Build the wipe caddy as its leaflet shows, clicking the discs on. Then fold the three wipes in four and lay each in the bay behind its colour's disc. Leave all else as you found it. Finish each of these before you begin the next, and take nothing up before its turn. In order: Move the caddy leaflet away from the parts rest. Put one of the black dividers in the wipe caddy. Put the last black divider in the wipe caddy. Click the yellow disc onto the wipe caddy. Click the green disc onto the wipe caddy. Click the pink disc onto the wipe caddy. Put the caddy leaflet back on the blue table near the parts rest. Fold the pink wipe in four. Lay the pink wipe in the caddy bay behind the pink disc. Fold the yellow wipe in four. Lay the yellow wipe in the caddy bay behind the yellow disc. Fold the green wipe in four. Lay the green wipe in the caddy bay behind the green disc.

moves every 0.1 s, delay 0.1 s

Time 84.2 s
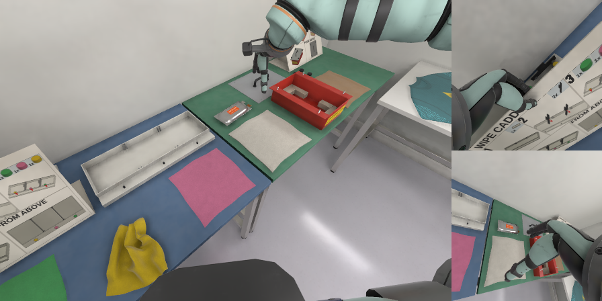C550 R525575373500600500488500599081t513490603i518589604m503589605e591522310 L318617310518597481565474429003t513469604i518454605m503453605e369553244

Lt500495500i500502500m500505500
Lt500494498i500505498m500502499
Lt502483492i499511494m501505496
Lt503474486i498518490m501508494
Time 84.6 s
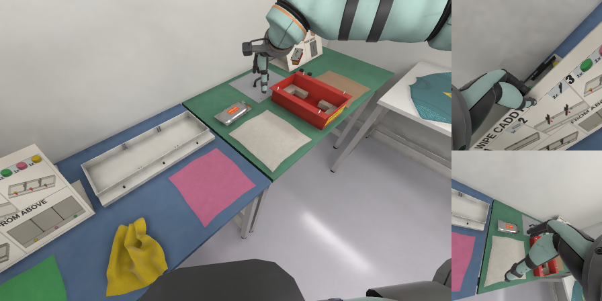C550 R525575373500600500488500599081t513490603i518589604m503589605e591522310 L318617310518597481565474429000t513467605i518456606m503455606e369553244

Lt504473485i498518490m501509494
Li498519491m500510495
Lt503475487i498519490
L502496499
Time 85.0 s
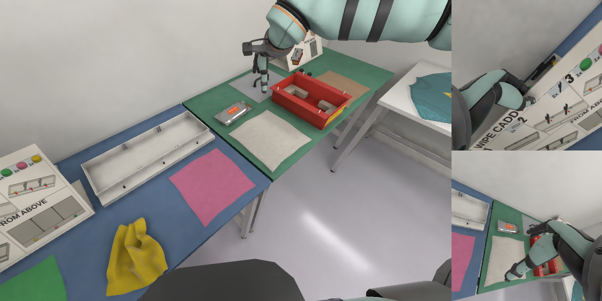C550 R525575373500600500488500599081t513490603i518589604m503589605e591522310 L318617310518597481565474429000t513465603i517456605m503455605e369553244

L502495499
L502495498
hold
hold
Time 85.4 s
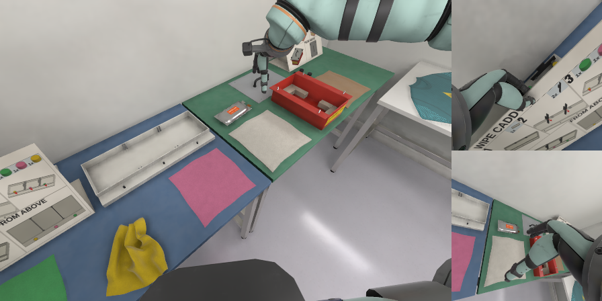C550 R525575373500600500488500599081t513490603i518589604m503589605e591522310 L319616310518597481565474429000t513465604i517456605m502455605e369553243

hold
L508492492
L514487485
L517485481
L519484479
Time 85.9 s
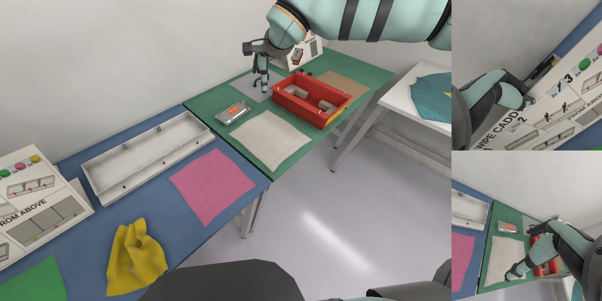C550 R525575373500600500488500599081t513490603i518589604m503589605e591522309 L323613305517597481566475429000t512466604i517456605m502456605e368545235

L519484479
L518482481
L513475487
L508469493
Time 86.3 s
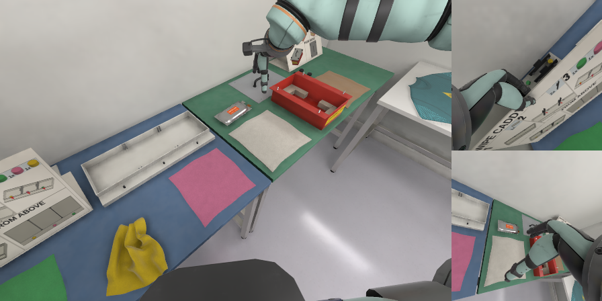C550 R525575373500600500488500599081t513490603i518589604m503589605e591522310 L330606298517597481566475429000t513466604i517457605m502456605e370533227

L505471496
L502477498
L501486499
hold
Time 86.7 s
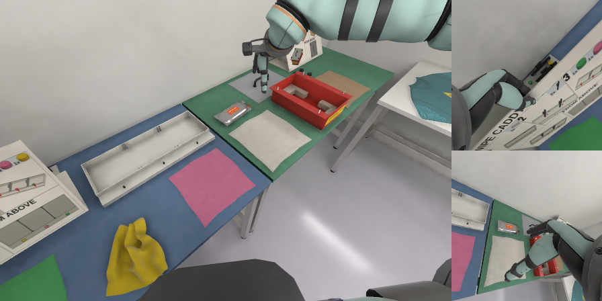C550 R525575373500600500488500599081t513490603i518589604m503589605e591522310 L331597297518597481565474429000t513466604i517457605m502456605e371529225

hold
hold
hold
hold
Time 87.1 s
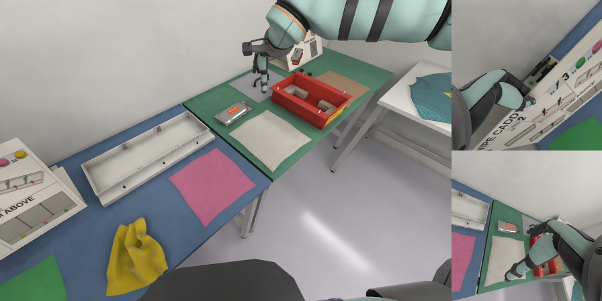C550 R525575373500600500488500599081t513490603i518589604m503589605e591522310 L331597297518597481565474429000t513466604i517457605m502456605e371529225

L502497498
hold
hold
L510498490500492500500
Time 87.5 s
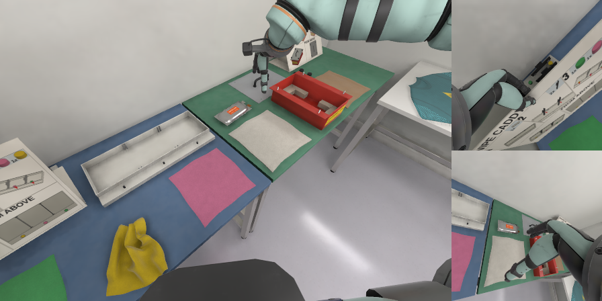C550 R525575373500600500488500599081t513490603i518589604m503589605e591522310 L331597297518597481565474429000t513466604i517457605m502456605e371529225

L518498482500484500500
L523497476500479500500
L526496473500476500500e513476487
L525496472500475500500
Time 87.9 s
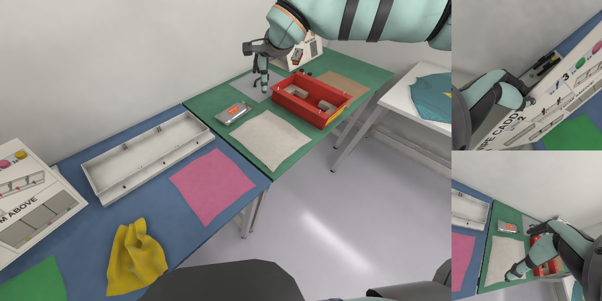C550 R525575373500600500488500599081t513490603i518589604m503589605e591522310 L339597289521597486581475448000t513466604i517457605m502457605e377517219

L521497472500474499500
L517498471499474499500
L513498470499475499500
L509498468500475499500
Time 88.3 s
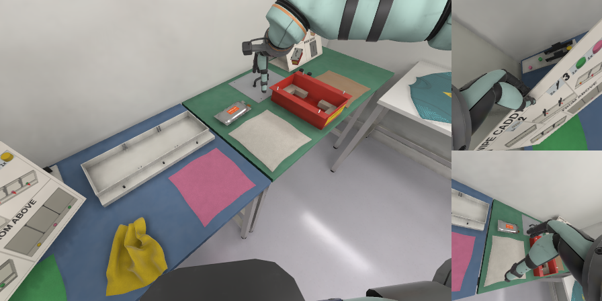C550 R525575373500600500488500599081t513490603i518589604m503589605e591522310 L347597276525597497596475488000t513466604i517457605m502457605e384507216

L507497467500475500500
L504497465499475500500
L502497465499474499500
L499498464499474499500
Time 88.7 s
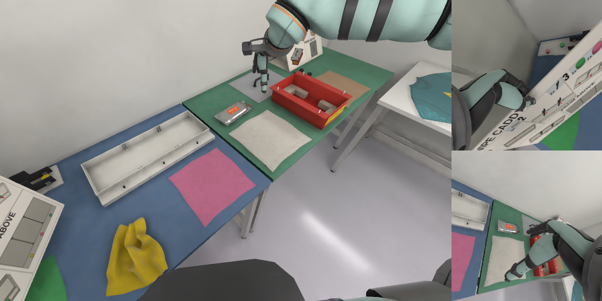C550 R525575373500600500488500599081t513490603i518589604m503589605e591522310 L349597263525597506594474520000t513466604i517457605m502457605e391500216

L497498462499475500500
L495498461500475500500e508493497
L495501463500477500500
L496510472499483500500
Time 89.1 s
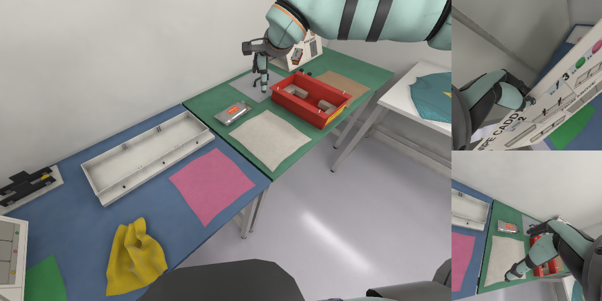C550 R525575373500600500488500599081t513490603i518589604m503589605e591522310 L347597248521597516580474555000t513466604i517457605m502457605e394496215

L497519483499490500500
L497522491500496500500
L496521494500499500500t502473486
L492515490
